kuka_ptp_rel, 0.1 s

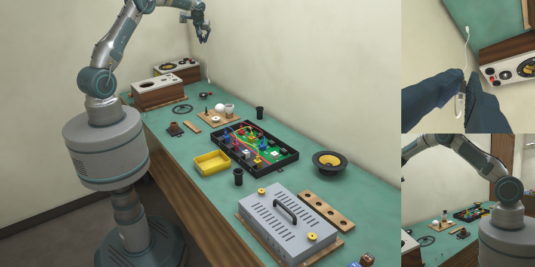R joints -1 43 65 23 47 -36, 813 89 330, 42 30 -86, -45 89 9, 9. Torso joints 253. Base. Camera -556 -1147 784, 61 60 -51, 65 -75 -10

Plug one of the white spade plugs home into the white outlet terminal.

PTP_REL {A1 0.00, A2 -0.20, A3 -1.19, A4 -0.45, A5 1.29, A6 0.70}
GRIP(0.1)
